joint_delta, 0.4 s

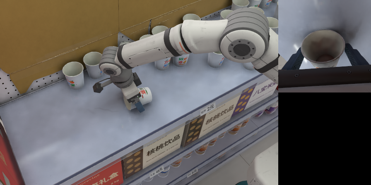R joints -40 53 72 -12 70 144, 557 364 28, -5 -30 -95, 99 -14 -1, 90. Torso joints 588. Camera 16 679 833, 54 -33 -78, -52 -85 0

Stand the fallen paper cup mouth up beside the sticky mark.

R499500501500500501472
